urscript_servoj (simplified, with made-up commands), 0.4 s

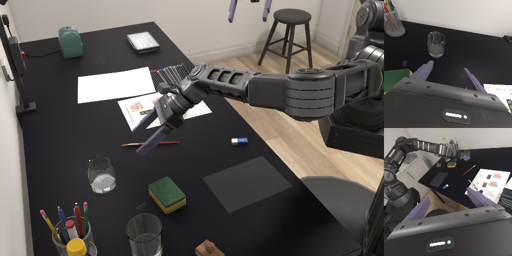R joints 59 32 66 100 9 69 96, 474 -95 292, -9 84 -54, 99 0 -16, 110. L joints -112 -58 -113 109 47 -65 92, 631 431 92, 60 44 -67, 60 -80 0, 86. Torso joints 499. Camera 163 1155 766, 31 -74 -60, -93 -38 -1
right: servoj([1.0279, 0.5555, 1.1450, 1.7513, 0.1614, 1.2001, 1.6790])
right: rq_move(0)
left: servoj([-1.9625, -1.0109, -1.9684, 1.9053, 0.8155, -1.1288, 1.6136])
left: rq_move(56)
set_torso([0.499])

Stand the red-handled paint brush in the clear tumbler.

right: servoj([1.0284, 0.5539, 1.1460, 1.7515, 0.1622, 1.2000, 1.6795])
left: servoj([-1.9917, -1.0451, -2.0035, 2.1125, 0.6707, -1.1820, 1.7126])
left: rq_move(172)
